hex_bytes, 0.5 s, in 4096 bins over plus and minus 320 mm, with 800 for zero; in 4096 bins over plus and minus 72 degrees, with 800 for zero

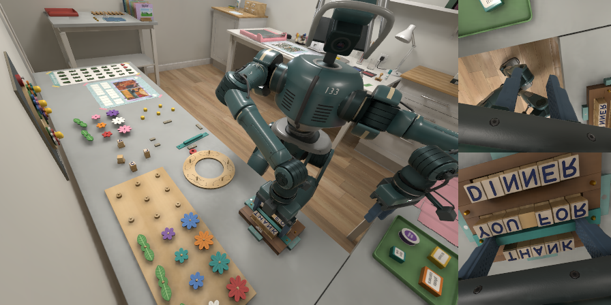R 196 563 342, 0 100 0, 65 0 -76, 99. L 475 469 319, 0 100 -1, -97 0 -26, 34. Base. Camera 598, 9 66 74, 99 -13 0

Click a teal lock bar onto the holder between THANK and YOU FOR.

8038037C78008008002EA800800800800800800B10800800800
